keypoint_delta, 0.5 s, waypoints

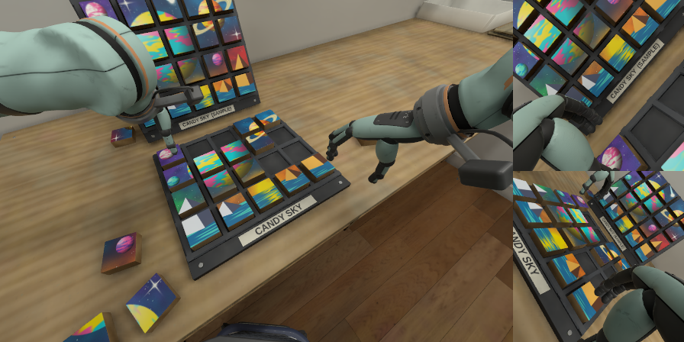R 156 248 202, 0 100 0, -72 0 70, 61, tips 13 2 105, 18 76 105, 3 76 106. L -185 258 291, 1 100 1, 45 0 -89, 61, tips 12 -2 105, 18 -76 105, 3 -76 105. Base. Head 4 32. Camera 333, -2 79 61, 100 3 0

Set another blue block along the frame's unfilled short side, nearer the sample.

R499500500504500496498500503t500500500i500500500m500499500 L365502515496500493501501505t500499500i500500500m500500500 B500500500 E500500
